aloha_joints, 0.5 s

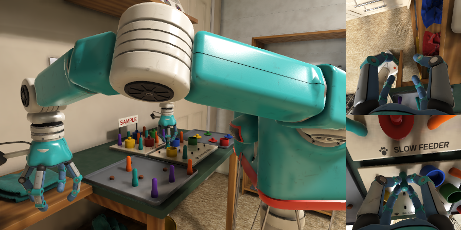R joints 73 87 -78 117 -89 78 32, 396 -390 63, -1 -6 -100, -96 -26 3, 17, tips 0 -14 122, 16 0 123, 0 16 123, -14 0 123. L joints 100 48 -100 71 -69 76 45, 576 244 111, 0 0 -100, 99 13 0, 60, tips 0 37 123, 37 0 123, 0 -37 123, -37 0 123. Torso joints 377. Base. Camera 289 676 363, 8 -98 -16, -100 -8 1
[1.753, 0.845, -1.747, 1.234, -1.198, 1.320, 0.787, 0.47, 0.000, 0.037, 0.123, 0.037, 0.000, 0.123, 0.000, -0.037, 0.123, -0.037, 0.000, 0.123, 1.275, 1.513, -1.361, 2.048, -1.555, 1.356, 0.552, 0.13, 0.000, -0.014, 0.122, 0.016, 0.000, 0.123, 0.000, 0.016, 0.123, -0.014, 0.000, 0.123, 0.377, 0.000, 0.000, 0.000]

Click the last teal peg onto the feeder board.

[1.752, 0.844, -1.747, 1.233, -1.197, 1.321, 0.787, 0.48, 0.000, 0.037, 0.123, 0.037, 0.000, 0.123, 0.000, -0.037, 0.123, -0.037, 0.000, 0.123, 1.412, 1.397, -1.278, 2.050, -1.449, 1.510, 0.682, 0.25, 0.000, -0.022, 0.123, 0.023, 0.000, 0.123, 0.000, 0.023, 0.123, -0.023, 0.000, 0.123, 0.377, 0.000, 0.000, 0.000]
